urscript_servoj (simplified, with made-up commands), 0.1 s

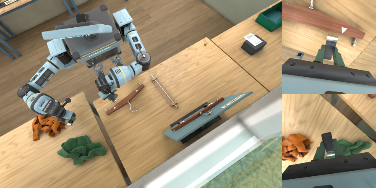R joints 115 62 -69 103 -89 106 78, 497 -366 121, 0 0 -100, 61 79 0, 26. L joints 116 1 -82 88 86 -98 -79, 449 -75 57, -1 0 -100, 25 -97 -1, 26. Torso joints 357. Base. Camera 1022 20 1074, -43 9 -90, 44 89 -12
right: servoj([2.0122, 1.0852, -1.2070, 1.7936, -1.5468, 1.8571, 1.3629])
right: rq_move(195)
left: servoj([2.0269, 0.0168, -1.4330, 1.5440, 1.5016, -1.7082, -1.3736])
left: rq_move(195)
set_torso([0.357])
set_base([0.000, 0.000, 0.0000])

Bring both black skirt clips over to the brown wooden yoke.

right: servoj([2.0110, 1.0850, -1.2073, 1.7940, -1.5470, 1.8555, 1.3639])
right: rq_move(253)
left: servoj([2.0170, -0.0570, -1.4499, 1.4792, 1.4804, -1.6802, -1.3831])
left: rq_move(254)
set_torso([0.358])
